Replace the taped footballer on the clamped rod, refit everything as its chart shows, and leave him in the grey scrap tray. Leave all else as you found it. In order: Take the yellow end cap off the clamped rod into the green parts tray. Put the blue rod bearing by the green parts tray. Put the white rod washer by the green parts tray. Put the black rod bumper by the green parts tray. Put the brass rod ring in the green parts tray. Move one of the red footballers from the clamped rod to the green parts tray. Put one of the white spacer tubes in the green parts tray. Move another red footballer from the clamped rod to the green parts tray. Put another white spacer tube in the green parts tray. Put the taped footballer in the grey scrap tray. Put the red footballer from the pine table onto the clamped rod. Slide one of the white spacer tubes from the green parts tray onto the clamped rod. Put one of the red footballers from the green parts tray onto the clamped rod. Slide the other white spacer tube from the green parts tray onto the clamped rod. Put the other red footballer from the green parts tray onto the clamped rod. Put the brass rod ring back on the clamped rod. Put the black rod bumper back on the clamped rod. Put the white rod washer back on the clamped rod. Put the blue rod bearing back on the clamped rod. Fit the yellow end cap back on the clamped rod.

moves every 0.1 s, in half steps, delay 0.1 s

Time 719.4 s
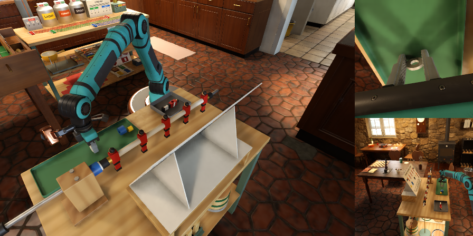C542 R409666386500600500569500428029

R516444512
R541434530
R569442552
R597458569
R616470581
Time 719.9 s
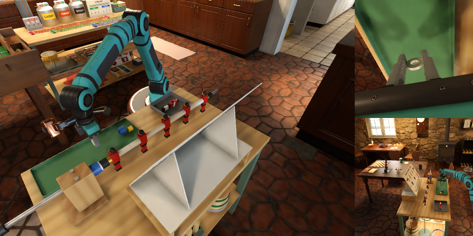C542 R414658390500600500569500428029

R624476587
R627478589
R626478591
R627478592
R627478592
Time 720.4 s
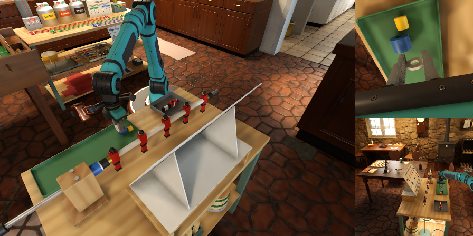C542 R438653406500600500569500428029

R629478591
R627478589
R626478591
R626478591501498499500
R626478591
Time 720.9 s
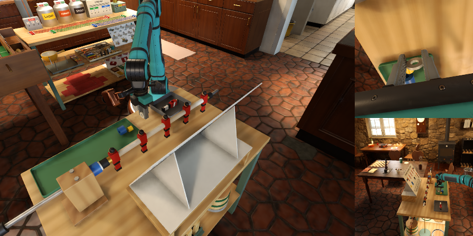C542 R463649424500600500569500428029

R626478591
R627478592
R627478592
R629478591
R627478589
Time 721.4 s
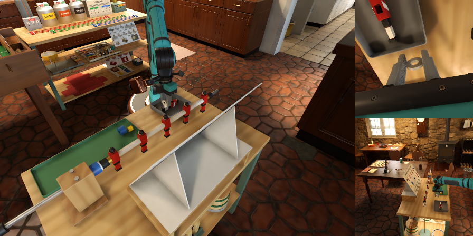C542 R488646441499600500570500428029

R627480589
R626478591
R626480591
R626478591
R627478589
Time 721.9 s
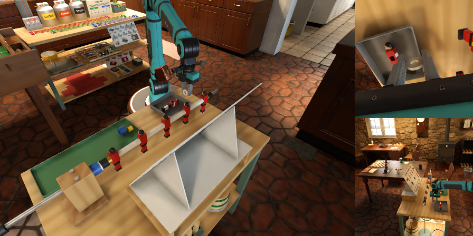C542 R514642459499600500570500428029

R630478584
R631480574
R634488538
R630496499
R613504458
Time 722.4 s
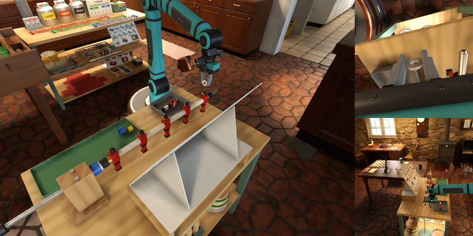C542 R539638474499600499570500428029

R587508434
R547506432
R517502441
R499498463
hold
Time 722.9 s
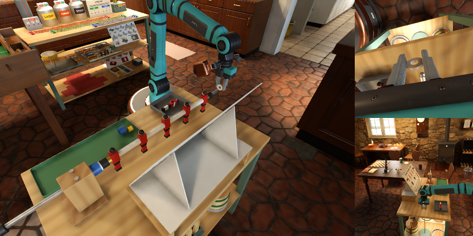C542 R556640464500600501570501428029

R497498494
hold
hold
hold
hold
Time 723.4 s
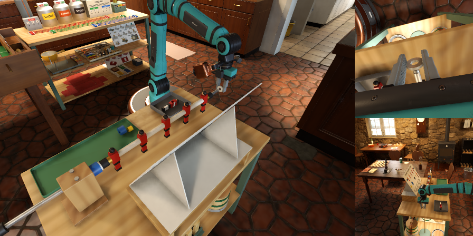C542 R555640461500600500570500428029

R496498502
hold
hold
hold
hold
